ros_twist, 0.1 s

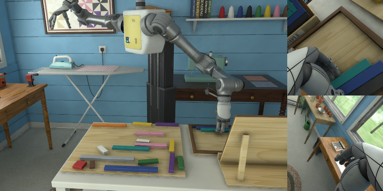R 495 -330 548, 0 0 -100, 100 0 0, 104, tips 9 -10 133, 25 112 135, 7 113 135, -11 113 131. L -14 654 34, -22 -30 -93, -58 -72 37, 30, tips 15 -28 135, 26 -74 136, 7 -74 136, -11 -44 71. Base. Camera 947 1423 604, -51 -80 -31, -84 54 -2

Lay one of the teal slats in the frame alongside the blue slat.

right_twist: {linear: {x: 0.000, y: 0.000, z: 0.000}, angular: {x: 0.00, y: 0.00, z: 0.00}}
right_gripper: {position: 0.104}
right_thumb: {thumb_x: 0.000, thumb_y: 0.000, thumb_z: 0.000}
right_index: {index_x: 0.000, index_y: 0.000, index_z: 0.000}
right_middle: {middle_x: 0.000, middle_y: 0.000, middle_z: 0.000}
right_ring: {ring_x: 0.000, ring_y: 0.000, ring_z: 0.000}
left_twist: {linear: {x: 0.015, y: 0.017, z: 0.022}, angular: {x: 0.00, y: 0.00, z: 0.00}}
left_gripper: {position: 0.029}
left_thumb: {thumb_x: 0.000, thumb_y: 0.000, thumb_z: 0.000}
left_index: {index_x: 0.000, index_y: 0.000, index_z: 0.000}
left_middle: {middle_x: 0.000, middle_y: 0.000, middle_z: 0.000}
left_ring: {ring_x: 0.000, ring_y: 0.000, ring_z: 0.000}
cmd_vel: {linear: {x: 0.000, y: 0.000}, angular: {z: 0.00}}
